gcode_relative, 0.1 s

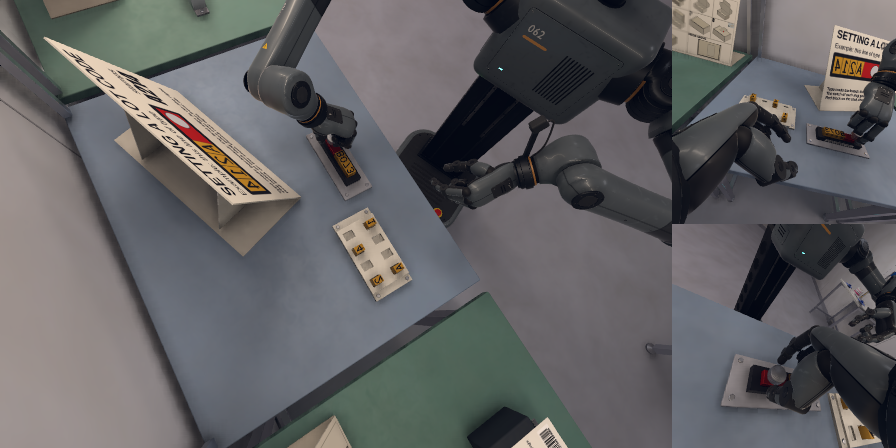R 514 -299 60, 1 0 -100, -69 72 -1, 23, tips 21 19 123, 26 74 126, 6 43 73, -13 41 66. L 469 -43 121, -11 -72 -68, -99 1 15, 17, tips 16 -23 123, 26 -70 125, 6 -44 75, -13 -40 66. Base. Camera 878 -120 715, -29 -8 -95, -58 81 11

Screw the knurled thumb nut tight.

T1 G91 G1 X-0.6 Y-1.2 Z-0.3 A0.0 B0.0 C0.0 S27.5
T1 M100 (thumb) 1.8 5.0 -0.4
T1 M100 (index) -0.5 -3.3 -0.4
T2 G91 G1 X-0.3 Y-0.6 Z0.0 A0.0 B0.0 C0.0 S16.9
